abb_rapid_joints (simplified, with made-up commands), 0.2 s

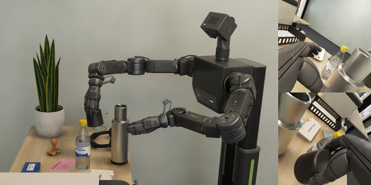R joints 87 31 -80 66 101 -63 -30, 645 -113 224, 0 0 -100, 49 87 0, 66, tips 14 0 106, 18 77 105, 3 81 105, -11 76 102, -23 76 91. L joints 67 50 -94 130 -13 -65 165, 521 61 210, 55 -76 -34, -82 -56 -6, 81, tips 13 22 97, 17 -100 98, 3 -101 99, -11 -101 96, -23 -97 79. Torso joints 785. Camera 1202 1673 851, -38 -88 -27, -92 39 4
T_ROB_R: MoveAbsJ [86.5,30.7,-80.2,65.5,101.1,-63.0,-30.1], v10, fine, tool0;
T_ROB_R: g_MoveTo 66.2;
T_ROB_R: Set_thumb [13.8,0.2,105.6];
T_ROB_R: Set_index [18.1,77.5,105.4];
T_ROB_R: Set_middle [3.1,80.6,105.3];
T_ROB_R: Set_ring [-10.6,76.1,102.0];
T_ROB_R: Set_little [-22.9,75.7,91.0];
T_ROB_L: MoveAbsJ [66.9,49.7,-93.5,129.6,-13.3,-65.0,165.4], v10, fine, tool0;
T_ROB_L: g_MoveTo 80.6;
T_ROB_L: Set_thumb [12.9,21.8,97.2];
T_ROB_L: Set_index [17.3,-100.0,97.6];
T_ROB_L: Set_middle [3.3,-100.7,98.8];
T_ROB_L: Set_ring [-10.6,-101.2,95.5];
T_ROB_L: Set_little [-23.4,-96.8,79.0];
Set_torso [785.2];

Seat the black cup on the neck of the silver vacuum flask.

T_ROB_R: MoveAbsJ [94.1,25.2,-78.4,55.4,111.5,-77.0,-45.8], v300, fine, tool0;
T_ROB_R: g_MoveTo 51.3;
T_ROB_R: Set_thumb [15.9,47.7,97.3];
T_ROB_R: Set_index [16.7,49.3,102.4];
T_ROB_R: Set_middle [3.9,65.6,104.4];
T_ROB_R: Set_ring [-10.5,68.8,102.0];
T_ROB_R: Set_little [-23.0,76.7,91.0];
T_ROB_L: MoveAbsJ [66.8,48.8,-93.5,129.3,-13.3,-65.5,165.3], v20, fine, tool0;
T_ROB_L: Set_thumb [13.0,22.0,96.3];
T_ROB_L: Set_index [17.3,-100.2,97.5];
T_ROB_L: Set_middle [3.3,-101.2,98.8];
T_ROB_L: Set_ring [-10.6,-101.2,95.6];
T_ROB_L: Set_little [-24.1,-97.9,77.9];
